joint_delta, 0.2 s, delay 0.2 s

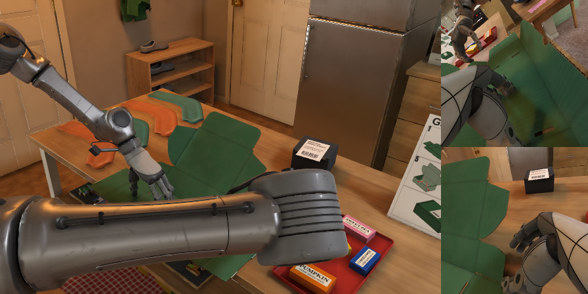R joints 80 60 -118 90 51 11 102, 714 -211 53, -14 69 -72, 99 10 -10, 51, tips 13 17 134, 25 84 135, 7 85 135, -11 85 131. L joints 86 46 -119 87 -21 21 97, 606 68 17, 1 -1 -100, -12 99 -1, 99, tips 9 6 134, 25 -108 135, 8 -109 134, -11 -109 131. Torso joints 736. Base. Camera 65 -634 700, 67 55 -50, 65 -76 3

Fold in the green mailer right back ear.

R501493499496501496502499t500500500i500500500m500499500r500500500 L505491489494500500508499t500499500i500500500m498501502r500501500 B500500500
